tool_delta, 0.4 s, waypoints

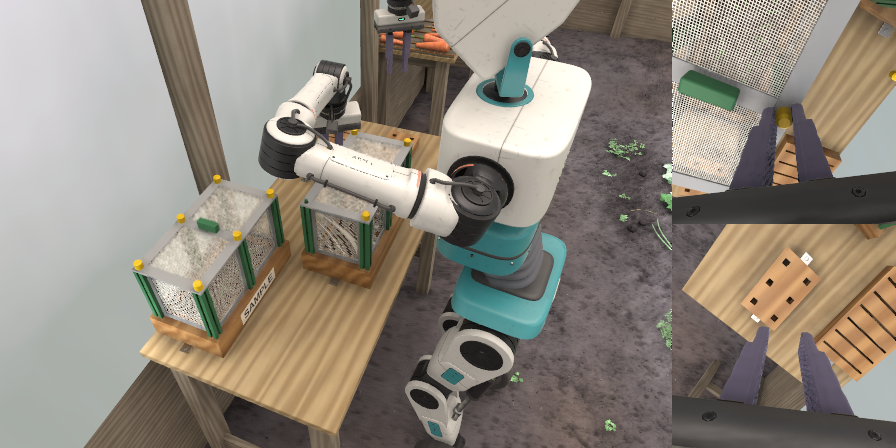R 148 717 1366, 0 100 0, -99 0 -16, 32. L -41 783 1028, -3 98 18, -99 0 -17, 17. Base. Camera 1025, -3 70 71, 100 4 0

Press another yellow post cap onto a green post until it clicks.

R499501501500500500500 L504500514500502500483 B500500500
